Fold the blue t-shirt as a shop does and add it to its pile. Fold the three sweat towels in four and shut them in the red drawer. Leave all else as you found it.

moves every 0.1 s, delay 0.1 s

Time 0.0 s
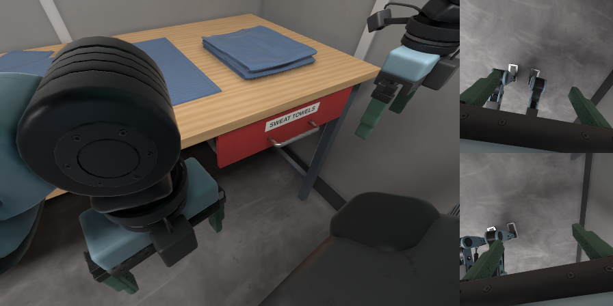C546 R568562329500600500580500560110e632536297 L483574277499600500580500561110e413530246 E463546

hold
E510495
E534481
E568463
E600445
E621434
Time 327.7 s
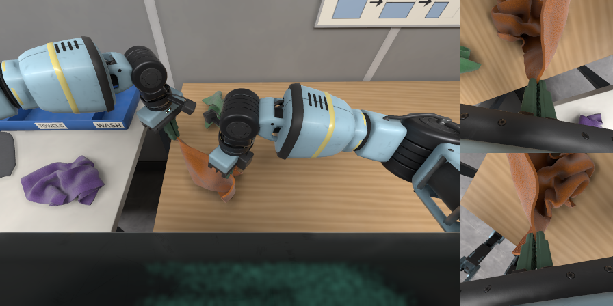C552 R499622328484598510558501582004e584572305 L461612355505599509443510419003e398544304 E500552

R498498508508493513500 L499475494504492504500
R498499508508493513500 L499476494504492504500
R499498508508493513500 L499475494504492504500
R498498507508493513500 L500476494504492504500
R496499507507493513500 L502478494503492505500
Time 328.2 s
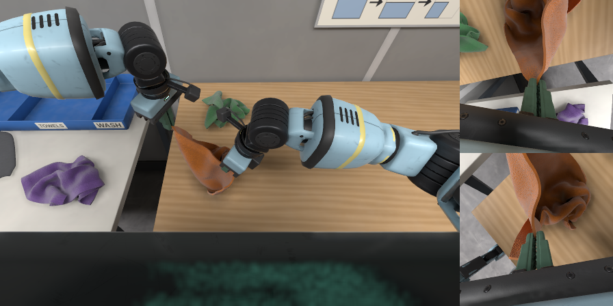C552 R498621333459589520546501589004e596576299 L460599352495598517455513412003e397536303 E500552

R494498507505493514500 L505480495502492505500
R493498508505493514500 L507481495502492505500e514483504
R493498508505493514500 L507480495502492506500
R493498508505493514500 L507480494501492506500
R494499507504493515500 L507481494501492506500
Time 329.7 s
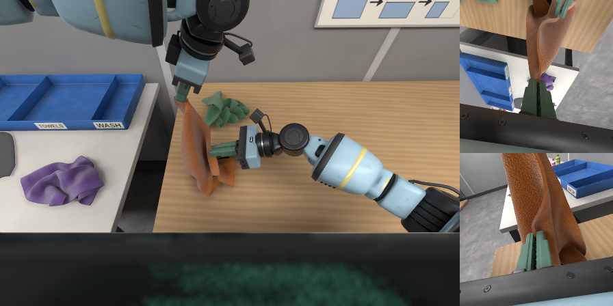C552 R487618343403525506507502600004e592600284 L476572345457589515493514401003e431512307 E500552

R495498505502495512500 L512493500500494504500e527489496
R496499503501497508500 L508495500500495503500e520493497
R498499501500498504500 L504498500e511496498
R499500500 L501499500e504498499
L500499500501500500500
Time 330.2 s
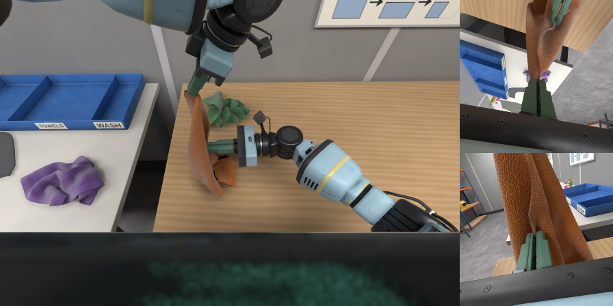C552 R485617345400509499499500600004e585605283 L481569345450586512501514401003e440508305 E500552

hold
R500501500
hold
hold
hold
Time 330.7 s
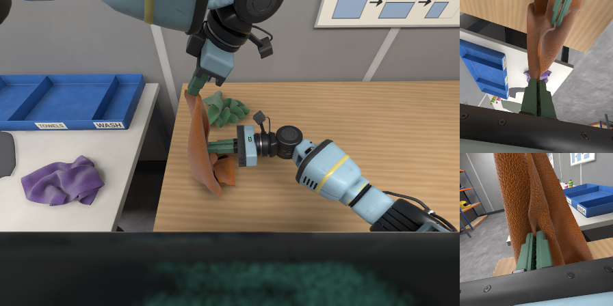C552 R485617345400509499499500600004e585605283 L481569345450586512500514401003e440508305 E500552

L499499501
hold
hold
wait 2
R500500500500500500512
R499500500
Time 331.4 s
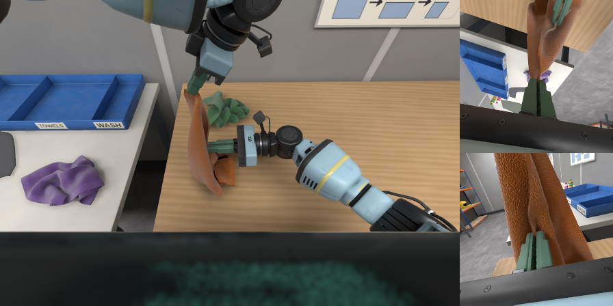C552 R485617345400509499499500600004e585605284 L480569346450586512500514401003e440508305 E500552

R497501500
R494503499
R493504498
R495503498
hold
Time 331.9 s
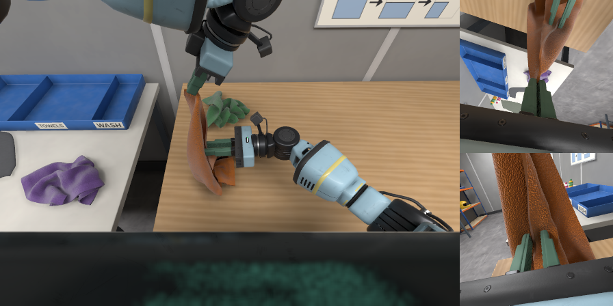C552 R482618345400509499499501600016e583605283 L480569346450586512500514401003e440508305 E500552

hold
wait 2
R500501500
R501507500
R501514500
R502517500
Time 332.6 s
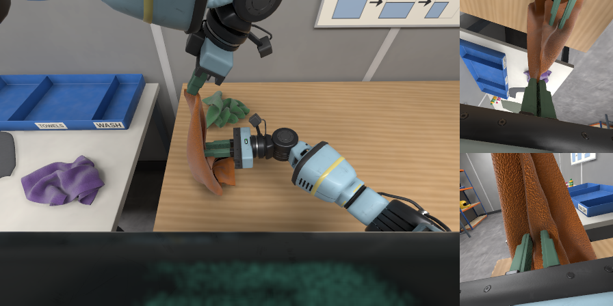C552 R482621345400509499499500600016e582606283 L480569346450586512500514401003e440508305 E500552

R502517500
R502517500
R502516500
R502510500
hold
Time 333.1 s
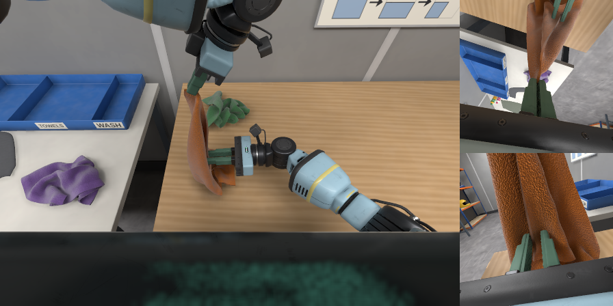C552 R483629345400509499499501600016e579608281 L480569346450586512500514401003e440508305 E500552

hold
hold
hold
R500501499500507500500e509504492
R501502499500513500500
R502503498500515500500
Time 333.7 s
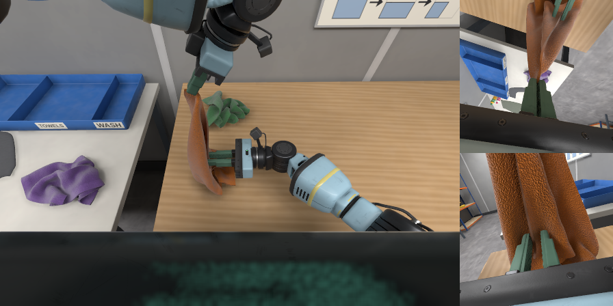C552 R484630344401509509509500600016e582610278 L480569346450586512500514401003e440508305 E500552

R502502498500516500503
R501502498500516500500
R501502498500515500500
R500502500500515500500
R499502501500515500500e506504491
